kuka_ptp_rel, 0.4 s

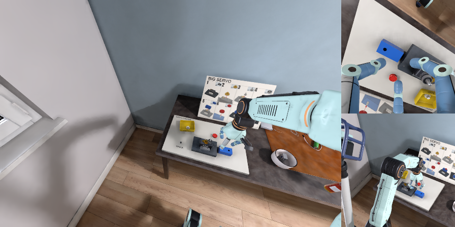R joints -14 17 104 -3 48 -84, 442 117 121, 0 1 -100, -18 98 1, 52, tips 0 -34 147, 29 17 146, -29 17 147. Torso joints 165. Base. Camera 51 245 664, 60 30 -74, 45 -89 0

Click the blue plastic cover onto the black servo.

PTP_REL {A1 4.41, A2 4.03, A3 1.42, A4 0.94, A5 -5.64, A6 -4.80}
GRIP(52.0)
